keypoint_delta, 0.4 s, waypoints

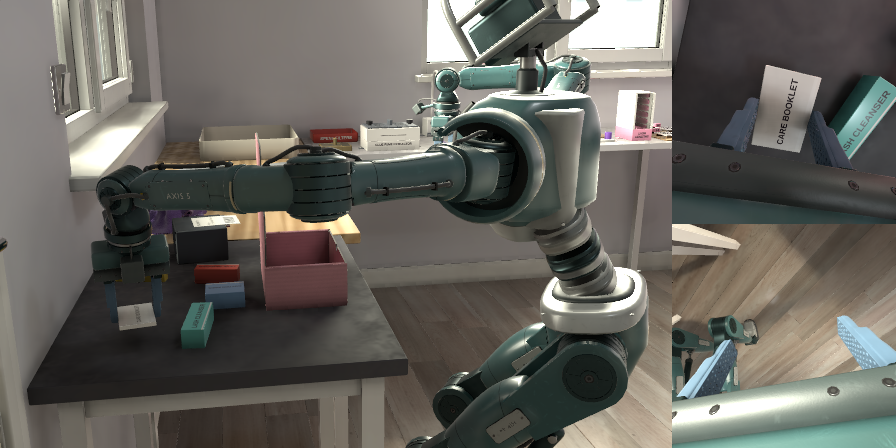R 283 336 1839, 0 100 0, 42 0 91, 110. L -323 425 1045, -6 98 19, 95 -1 32, 54. Base. Camera 480, 0 26 96, 100 1 0

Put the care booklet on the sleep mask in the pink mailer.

L623457483513497491520504500 B500500500
